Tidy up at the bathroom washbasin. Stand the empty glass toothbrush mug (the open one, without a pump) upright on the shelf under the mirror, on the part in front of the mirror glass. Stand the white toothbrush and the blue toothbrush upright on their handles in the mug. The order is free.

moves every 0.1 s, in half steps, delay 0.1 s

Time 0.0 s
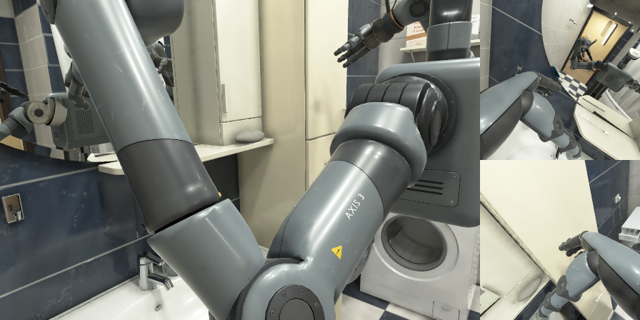C512 R576474501416553511519508598096t517487622i529606624m506607625r482607621e672508493 L449493391503548587600499497096t517513622i529394624m506393625r482393621e502547314

hold
Rm500498500
Rm500481499r501490501
Rm500456486r504458495
Ri500499500m500445464r505437468
Rm500458457r504448448
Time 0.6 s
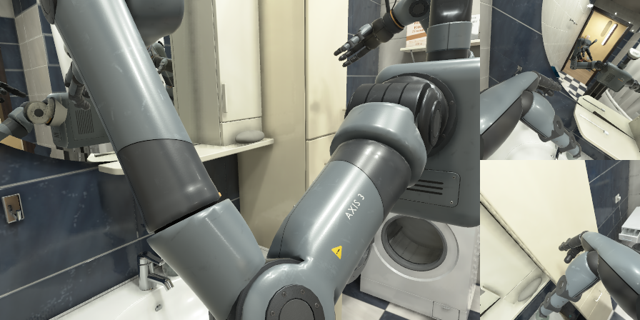C512 R576474501416553511519508598081t517487622i529606624m506563610r486564614e672508493 L449493391503548587600499497096t517513622i529394624m506393625r482393621e502547314

Rm500481469r501476454
Rr500496476
Rm500498493r500500492
Ri500499501m500500495 Lr500501500
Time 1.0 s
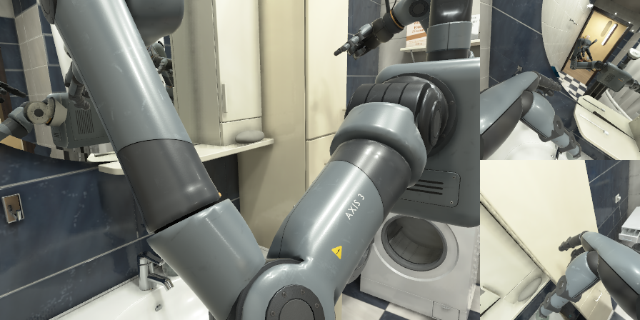C512 R576474501416553511519508598071t517487622i529605624m506544579r487540568e672508493 L449493391503548587600499497096t517513622i529394624m506393625r482393621e502547314

R508510511500496502500t500506502i499489502 Lt500499500i500501500m500501500
R519526529503488506500t500511502i498483500
R526550546506476511500t500512502i499486499
R528574558509466517500t500511499i499490492
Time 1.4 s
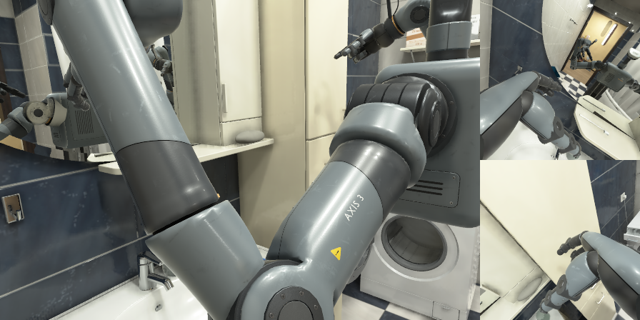C512 R579479505413550504509506599053t517497624i527589624m506544575r487540567e673524490 L449493391503548587600499497096t517511622i529395624m506394625r482394621e502547314

R505590542511460518500t500509494i499490486
R465598506514456520500t500510490i499490486
R430588471516456520500t500512485i499490491
R412572450518456519500t500511488i500497497
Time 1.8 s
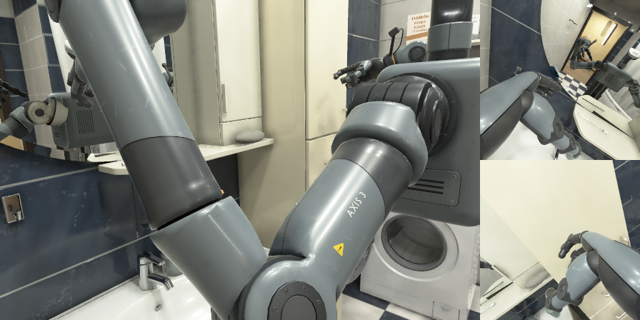C512 R574499508409537480477496597033t517511614i527576609m506544575r487540567e666558473 L450493392503549587600499497096t517512622i529395624m506394625r482394621e502547314

R407560443519458517500t500510493i500496500
R407554441521460515500t500500501i500496499r500500499
R407550441520464513500t500505500i499490498m500500497r500500497
R405548441522466510500t500500499i500499500m500499500r500501500
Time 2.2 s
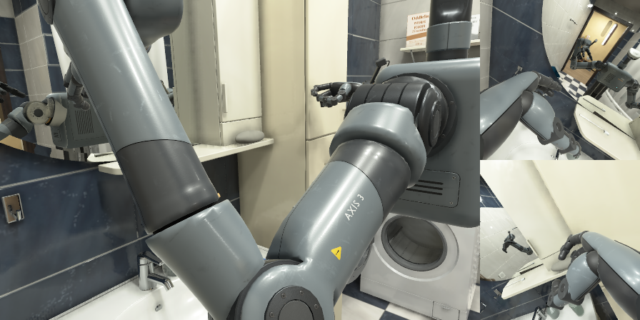C512 R554510494414531459451478584023t517518609i526570608m506544574r487540566e656570465 L449493391503549587600499497096t517512622i529395624m506394625r482394621e502547314

R402544440521472506500t501506497i500497499m500500499r500500499
R398540438520476501500t500501499i500505501m500500502r500500502
R394536439522482496500m500500501e447502546
R393534443521486492500r500500501e436498554
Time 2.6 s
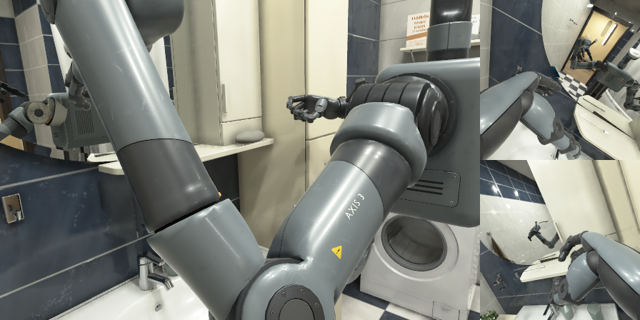C512 R532519480422536449438464569020t517521607i526571608m506544575r487540567e646573469 L449493391503549587600499497096t517512622i529395624m506394625r482394621e502547314

R394532447520492486500e421494560 L504508511498498498500
R391528454519498482500e405488561 L509524529493496497500
R386524461517502479500e384482558 L512544549487492496500
R381518468514506473500e367472553 L517560566481488495500
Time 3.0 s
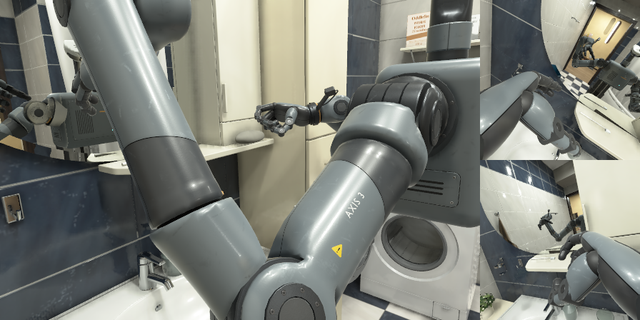C512 R509525469429551452431462561021t517521607i526572609m506544575r487540567e625571481 L451499397501553585600497500096t517512622i529395624m506394625r482394621e502547314

R377512478513512467500e354456545 L522570579477486494500
R375504491510516466500e348440536 L527574585475486494500
R375498503508518462500e350424526 L531576586474484492500
R376494513507520458500 L535576585474484492500
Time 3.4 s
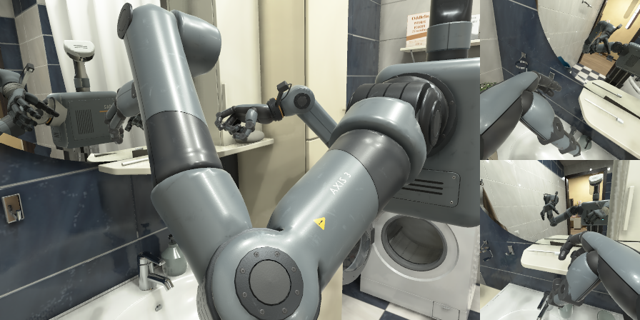C512 R482528465440571462428474565021t517521607i526572609m506544575r487540567e593559488 L456515414496567574599493512096t517512622i529395624m506394625r482394621e496537313

R376490525505522457500e371368528 L539576585475484494500e439434545
R380488535503524457500e389338529 L540578582477484494500e435454572
R392490543501524461500e406342506 L542576582479486495500e439482594
R406494544498522466500e419364477 L544576582479488497500e447492606
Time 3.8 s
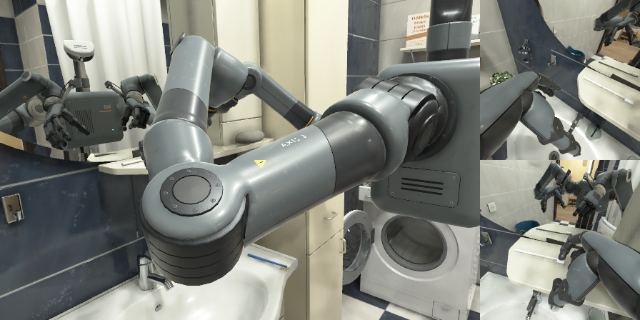C512 R457527471460587471433494574021t517521607i526572609m506544575r487540567e568529491 L464533432491579560596492525096t517512622i529395624m506394625r482394621e483527328

R427504535498518474500e436400460 L548578581481490497500e453482607
R447514525499516480500e452432459 L548578581485492496500e465474603
R472516517500512488500e473460472 L546580581489494498500e473470602
R492506512 L544580582492494499500e481470605
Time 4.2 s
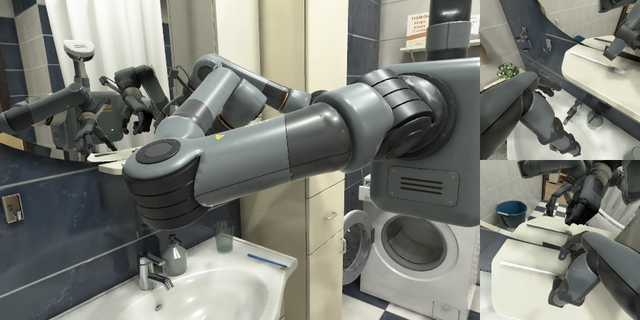C512 R445530475473593474440505580021t517521607i526572609m506544575r487540567e557513483 L474550449489586550594493532096t517512622i529395624m506394625r482394621e474523351

L540580582494496501500e492474607
L535578585496498503500e500472606
R501498506 L529578586501500504500e509480602
L523578585505502503500e518494594
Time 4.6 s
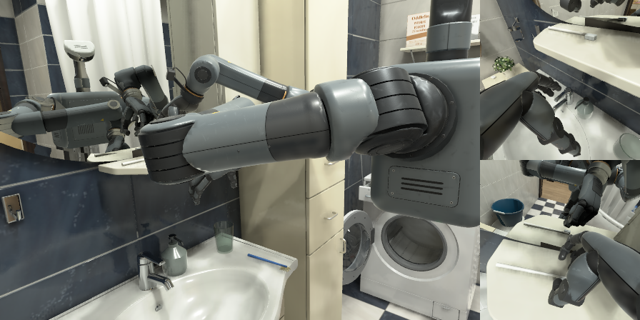C512 R445530477472592474442505581021t517521607i526572609m506544575r487540567e557512483 L481567468486587548594496535096t517512622i529395624m506394625r482394621e474517374

L518580584507502505500e525512585
L515582587509504507500e532524580
L511582587511504506500e537522577
R502500502 L506582584513506506500e542508578
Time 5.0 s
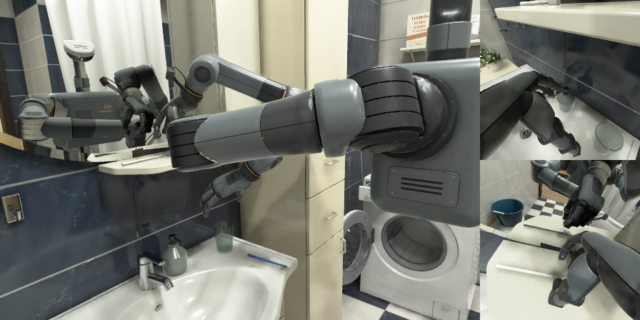C512 R445530477472593474442505581021t517521607i526572609m506544575r487540567e557512483 L484585486483583553594498533096t517512622i529395624m506394625r482394621e481521393

L503576577513506506500e543498572
L499570563511506504500e546502567
L496558549509504503500e541506552
L496546535509504503500e535508539
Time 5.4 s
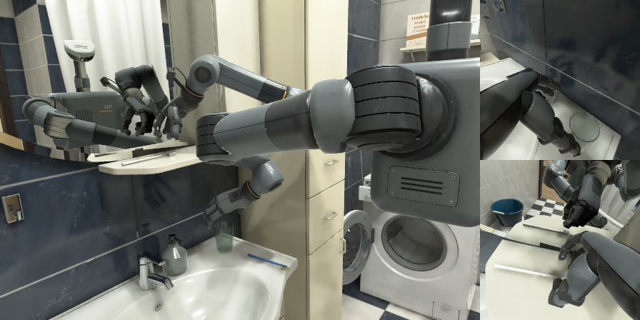C512 R445530477472592474442505581021t517521607i526572609m506544575r487540567e557512483 L483599501481578560595500530096t517512622i529395624m506394625r482394621e490521407

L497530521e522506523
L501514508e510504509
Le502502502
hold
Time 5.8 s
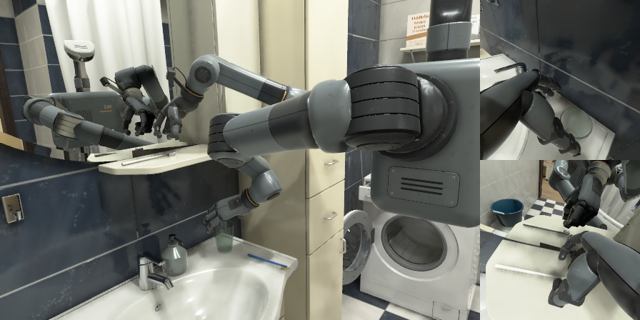C512 R445530477472592474442505581021t517521607i526572609m506544575r487540567e557512483 L483603504481576562596500529096t517512622i529395624m506394625r482394621e494522411

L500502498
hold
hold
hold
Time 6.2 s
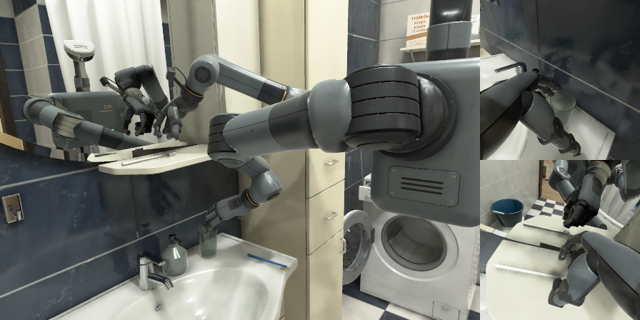C512 R445530477472592474442505581021t517521607i526572609m506544575r487540567e557512483 L483603504481576562596500529096t517512622i529395624m506394625r482394621e493522411

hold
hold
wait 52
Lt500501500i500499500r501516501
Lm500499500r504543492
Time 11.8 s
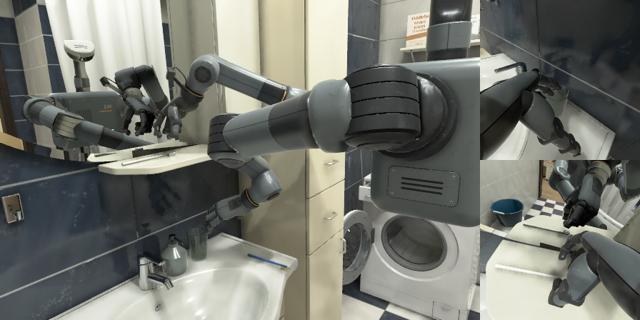C512 R445530477472592474442505581021t517521607i526572609m506544575r487540567e557512483 L483603504482576562596500529096t517512622i529395624m506394625r482394621e493522411

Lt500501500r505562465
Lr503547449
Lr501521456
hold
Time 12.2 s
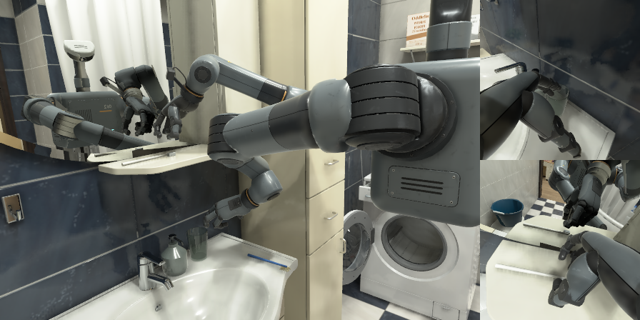C512 R445530477472592474442505581021t517521607i526572609m506544575r487540567e557512483 L483603504482576562596500529096t517513622i529394623m506393625r487459580e493522411

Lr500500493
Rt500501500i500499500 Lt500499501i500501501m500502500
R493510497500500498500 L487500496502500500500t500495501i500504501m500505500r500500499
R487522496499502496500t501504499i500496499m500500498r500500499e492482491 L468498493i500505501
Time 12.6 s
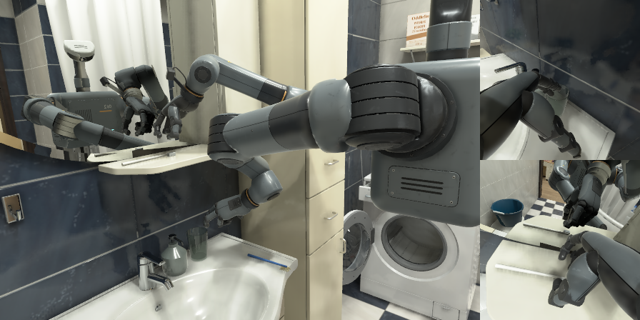C512 R445530477472592474442505581020t517521607i526572609m506544575r487540567e557512482 L483603504482576562596500529096t517512622i529395624m506394625r487460567e493522410

R483534493499504494500t500502500i500497500m500501500r500500501e489480486 L456498489504504501500t500497501i500504500m500505500
R483538495499506492500t500503499i500497499m500500499r500500499e486480480 L451498488507506503500t500495501i500502499m500505500
R489536494499504492500t500499501i500500501m500500501r500500501e489488482 L453502488509506503500e483488483
R496528499499504496500t500499500i500499500r500500499e494496489 L454504490509508503500e486482488
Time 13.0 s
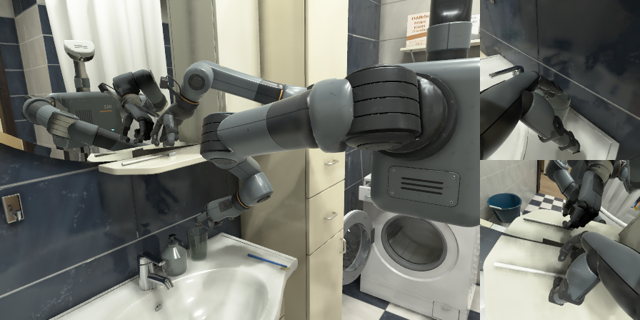C512 R442538476476594474445509583016t518524607i526568608m506544574r487540566e554508479 L473603502482574565596500526088t517506624i528403626m506401625r487460567e489520406

R500516500500502498500t500503499i500496499m500500498r500500498 L452504494509508503500t500497500i500497499m500502500e488490490
R502506502t499500500i500500501m500500501r500500501 L455510496509508503500t500500499i500499500m500501500e490500488
Rt500500501i500502501m500500501r500500501 L461520499502508502500t500501500e497510492
L470528501494506499500i500501500
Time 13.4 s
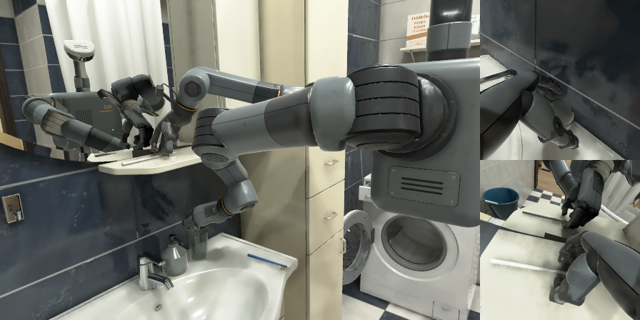C512 R441541476477594474446510583014t517525607i526567609m506544574r487540566e554508478 L463605501485569571598500521084t517503624i528402625m506403625r487460567e487519404

Ri500501500 L482532503491506497500i500501500
L490530504489504498500
L495528505492502499500
L499526504494502499500
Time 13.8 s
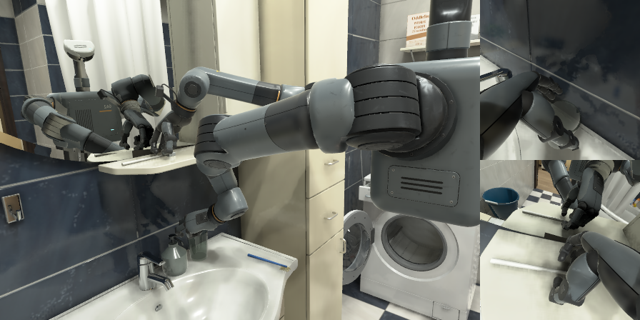C512 R441541476477594474446510583016t518524608i526569609m506544575r487540567e554508478 L460612502489574566599500517085t517504624i528403625m506403625r487460567e490523405

L500522502
L500518502
L498512500
hold
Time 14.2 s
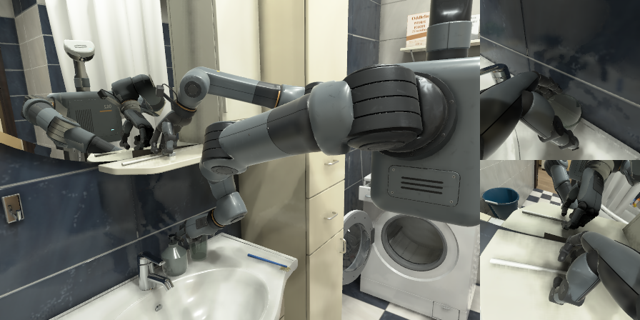C512 R441541476477594474446510583016t518524608i526569609m506544575r487540567e554508478 L460617502490575565599500516085t517504624i528403625m506403625r487460567e492526407

hold
hold
R500502500
R500508500
R500512500
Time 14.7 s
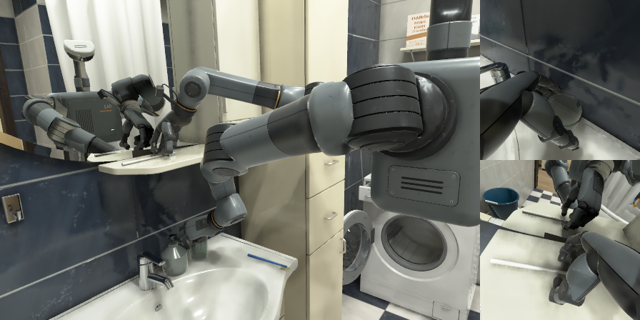C512 R441541476477594474446510583016t518524608i526569609m506544575r487540567e554509478 L460617502490575565599500516085t517504624i528403625m506403625r487460567e492527407

R500512500
R500512500
R500500500
R502498500
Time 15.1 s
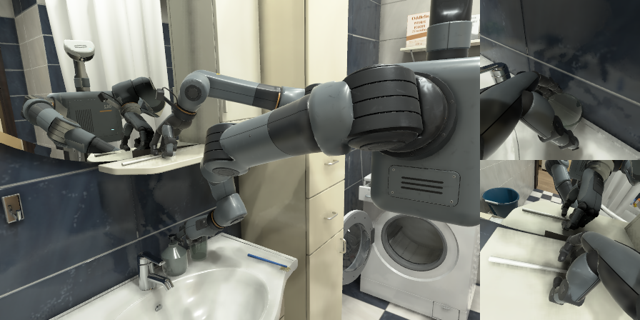C512 R441543476477594474445509583016t518524608i526569609m506544575r487540567e554509478 L460617502489575565599500516085t517504624i528403625m506403625r487460567e492526407

hold
hold
hold
hold
Rt500502499i500499500
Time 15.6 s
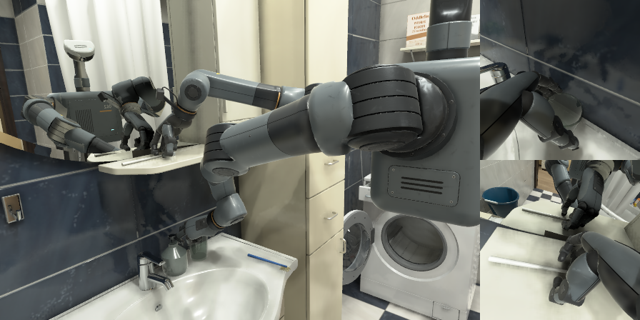C512 R441543476477594474446510583016t518524608i526569609m506544575r487540567e554509478 L460617502489575565599500516085t517504624i528403625m506403625r487460567e492526407

Rt500505500i500495500
hold
Ri500495500
Rt500502500i500495500
Ri500495500
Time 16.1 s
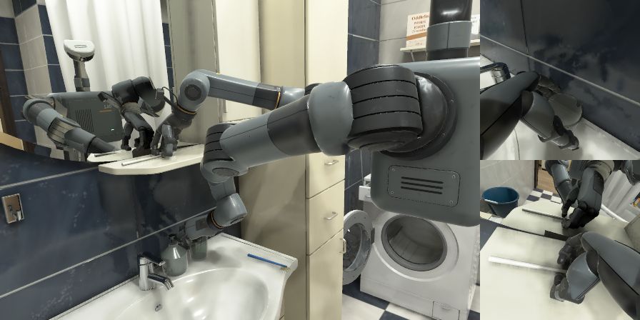C512 R441543476477594474445510583008t518529608i525563609m506544575r487540567e554509478 L460617502489575565599500516085t517504624i528403625m506403625r487460567e492526407

Rt500502500i500495500
Rt500503500i500495500
Ri500495500
Rt500504500i500495500
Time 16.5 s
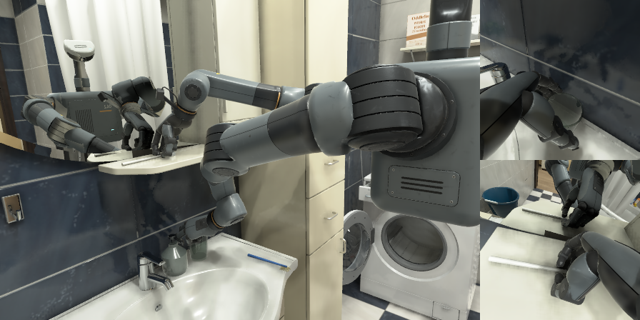C512 R441543476477594474445510583002t518532608i525556609m506544575r487540567e554509478 L460617502489575565599500516085t517504624i528403625m506403625r487460567e492526407

Rt500504500i500495500
Rt500504500i500496500
Rt500500499i500499499
R500502498t500502498i500498498m500500499r500500499
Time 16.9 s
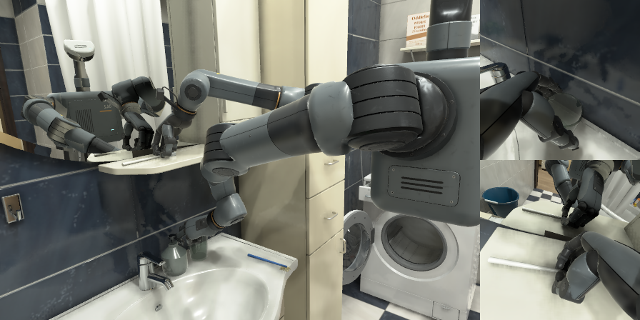C512 R441542476477594474445510583000t518534608i524553609m506544575r487540567e554509478 L460617502489575565599500516085t517504624i528403625m506403625r487460567e492526407

Rt500503497i500497497m500500497r500500497
Rt500504498i500497498
R500502500t501504498i500496498m500500497r500500497
Rm500500497r500500497
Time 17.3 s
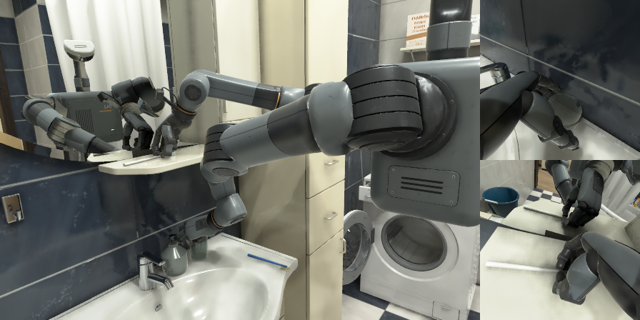C512 R441543476477594474445510583000t517534607i524552608m506544572r487540564e554509478 L460617502490575565599500516085t517504624i528403625m506403625r487460567e492526407

R500502500t501503499i500497499m500500497r500500497
R500504500t501502500m500500497r500500497
Rm500500497r500501498
Rt501503499
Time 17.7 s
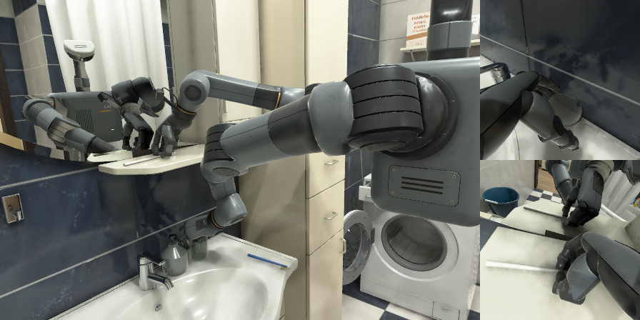C512 R441543476477594474445509583000t517534607i524552609m506544568r487540560e554509478 L460617502489575565599500516085t517504624i528403625m506403625r487460567e492526407

Rt501504499i500496498m500500498r500501499
Rt501505499m500500498r500501498
Ri500495497m500500497
Rt501506498r500501498
Ri500494497m500501498
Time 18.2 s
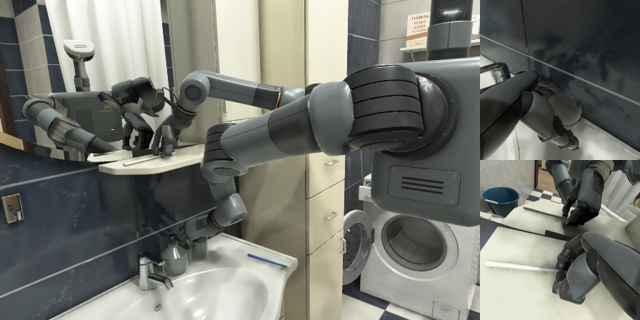C512 R441543476477594474445510583000t517535607i524552609m506544565r487542558e554509478 L460617502489575565599500516085t517504624i528403625m506403625r487460567e492527407

R500502500r500501499 Li500501500m500501500
R500494500t501508497i499492496 Lt500496500i500505500m500505500
R500484500i499492495
R500466498504500501500t501507497i499493496 Li500505500m500505500
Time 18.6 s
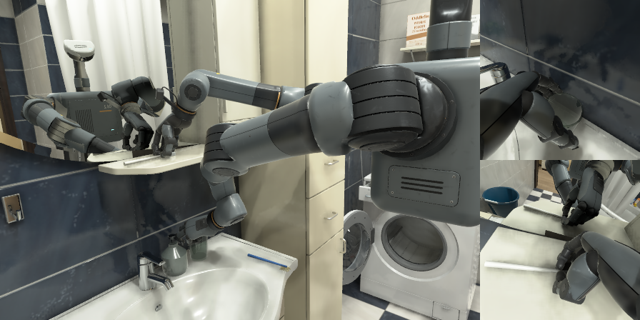C512 R441542476477594474446510583000t517535607i524552609m506545564r486543557e554508478 L460617502490575565599500516078t517501624i528407625m506407625r487460567e492527407

R504450497509500503500t502504498i500496497r500500499 Lt500497500i500505500m500505500
R511434492517498503500t502504499i500496498r500499500 Lt500497500i500505500m500505500
R522424488527498505500m500500501e514456520 Lt500497500i500505500m500505500
R538422483538498506500 Lt500497500i500505500m500505500
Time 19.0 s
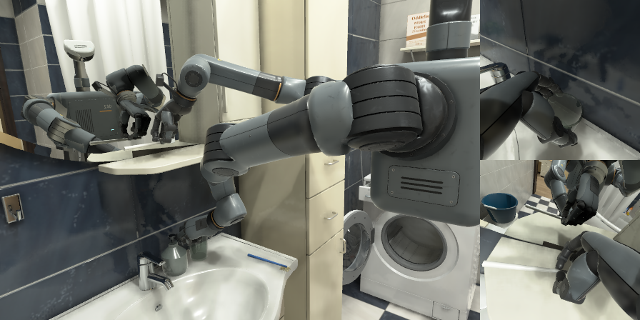C512 R443528475475596486445497583000t517535608i524552609m506545564r486542557e555501480 L459617502490575565599500516069t517498624i527412625m506412625r487460567e492526407

R555426478541496503500t501505498 Lt500497500i500505500m500505500
R565430475545494500500i499495496 Li500505500m500505500
R569434476549492500500t501506497i499494496m500500499r500501500 Lt499500500i500501500m500501500
R572438480548490498500t502507497i500493495 Lt500494500i500502500m500502500r500500499
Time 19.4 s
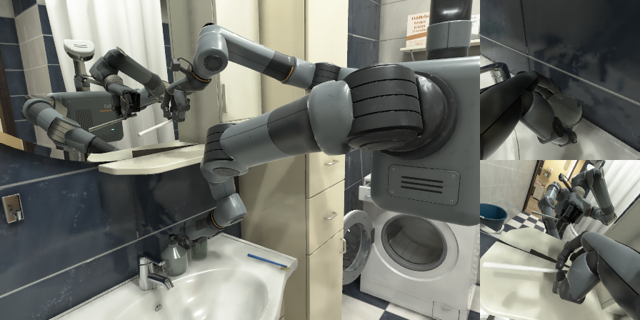C512 R456513471472595517442469575000t517535608i524552609m506545564r487542557e561492487 L460617502489575565599500516065t517497624i527416625m506416625r487460567e492526407

R574440483548488494500t502508496i499492495 Lt500488500i500504500m500504499r500500497
R576440493549486490500e542438519 Lt501485500i500506500m500506499
R576444505547484488500e552434521 Lr500500497
R573448522544482486500i499492494 Lt501485500i499508500m500508499r500500497
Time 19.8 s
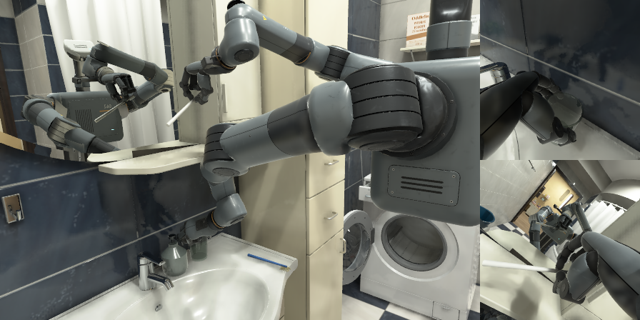C512 R472501470473585546433449554000t517535608i524552609m506545564r486543557e571479492 L460617502490575565599500516062t517495624i527416625m506416624r487459564e492527407

R571452537542478485500t502508496 Lr500500497
R567456549540476483500 Lr500500497
R565460560536474484500t502506497i500493495
R560464567532472484500i499494496 Lr500500497
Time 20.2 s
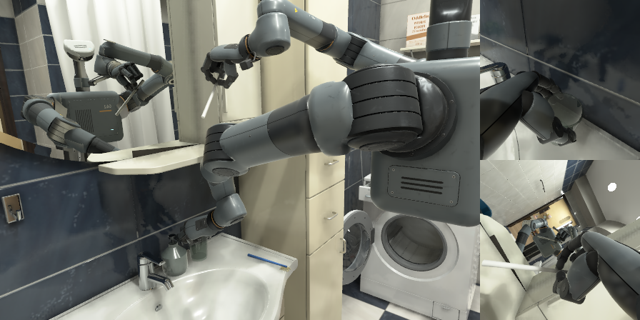C512 R487491481472571565420446524000t517535607i524552609m506545564r486543557e589473501 L460617502490575565599500516062t517495624i527417625m506417625r487459560e492526407

R558466567528472485500t502507497i499493495
R554470564524474486500t502508497i499492495
R547474559518476489500 Lr500499498
R535478549513482492500
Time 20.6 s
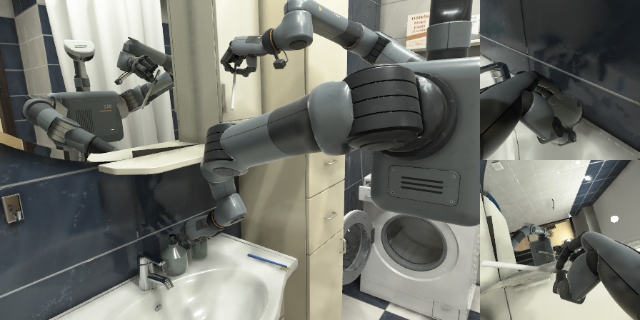C512 R498484495464561571412452498000t517535607i524552609m506545564r486543557e612474508 L460617502490575565599500516062t517495624i527417625m506417625r487459558e492527407

R524484536507488495500
R514490520504494497500 Lr500498499
Rt502505498i499494496r500500499
Rt502503499i500496497
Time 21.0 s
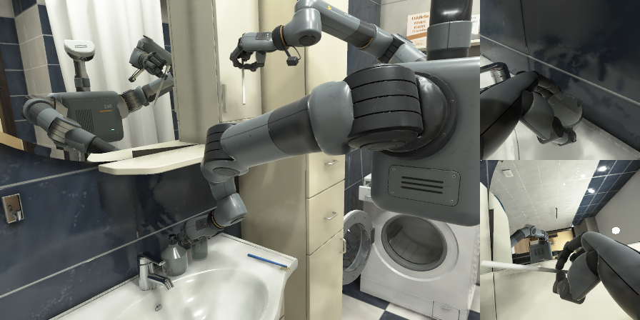C512 R502482500462559571412454491000t517535608i524552609m506545564r486543557e620475508 L460617502490575565599500516062t517495624i527417625m506417625r486457556e492527407

Rm500500501r500500501
hold
Rr500499501 L508488497
L517470493
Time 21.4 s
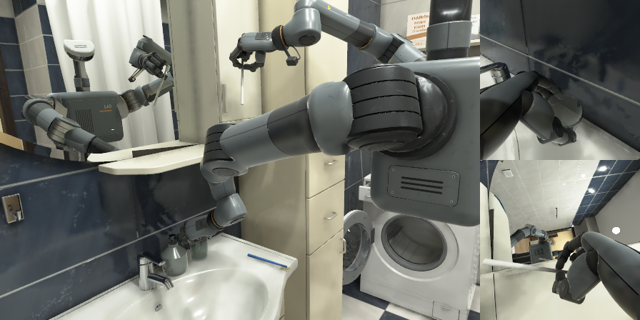C512 R501482500462560571411454491000t517535608i524552609m506545564r486543557e620475508 L460616502490575565599500516062t517495624i527417625m506417625r486457556e491526406

L535456482
L553452469500498500500
L571458451500496500500
L581466439
